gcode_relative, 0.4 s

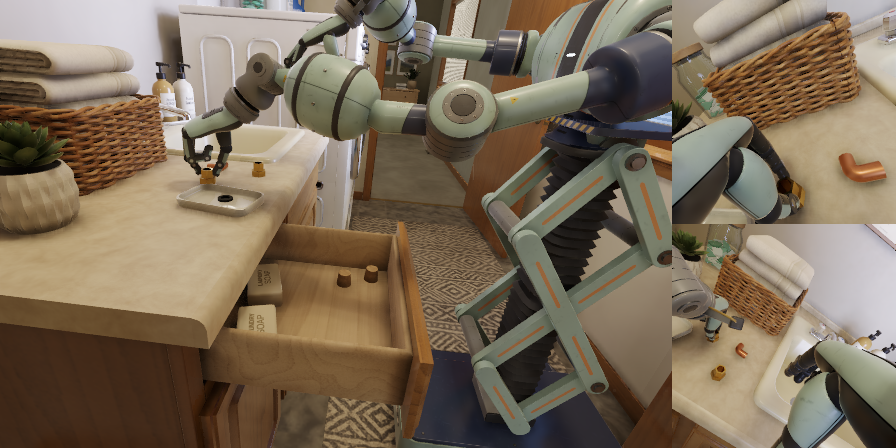R 633 -5 358, 0 0 -100, 100 0 0, 96, tips 15 -12 123, 21 106 124, 4 106 125, -13 107 122. L 813 174 197, 14 -14 -98, -96 -28 -9, 7, tips 15 -31 124, 16 -62 125, 6 -43 72, -10 -40 64. Camera 511 805 403, 6 -90 -42, -99 -10 7

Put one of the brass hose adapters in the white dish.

T2 G91 G1 X-4.6 Y10.8 Z38.4 A0.1 B0.2 C0.9 S0.0
T2 M100 (thumb) -0.1 -1.5 -0.4
T2 M100 (index) 0.2 1.3 -0.4
T2 M100 (middle) 0.1 -0.3 -4.4
T2 M100 (ring) 0.0 -0.1 -4.6
